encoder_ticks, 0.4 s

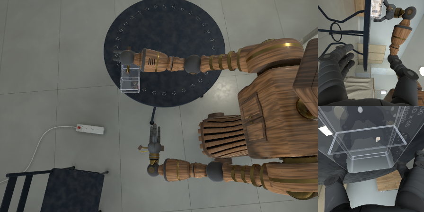R joints 46 15 52 -19 -91 -5, 683 -503 778, 2 -50 -86, 99 -9 8, 106, tips 0 -65 146, 23 99 132, 0 59 147, -23 99 132. L joints 32 -5 37 85 -92 69, 568 -49 742, -11 -99 0, 0 0 100, 84, tips 0 52 145, 23 -50 147, 0 -50 147, -23 -50 147. Torso joints 668. Camera 554 118 1919, -2 -24 -97, -100 8 0
2570,2213,2635,1828,1007,1990,106,0,-65,146,23,99,132,0,59,147,-23,99,132,2413,1994,2464,3015,1001,2830,84,0,52,145,23,-50,147,0,-50,147,-23,-50,147,668

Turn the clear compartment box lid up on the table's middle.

2545,2224,2689,1884,973,1982,90,0,-55,147,23,88,139,0,44,148,-23,88,139,2409,1990,2475,3011,1004,2836,84,0,52,145,23,-50,147,0,-50,147,-23,-50,147,668
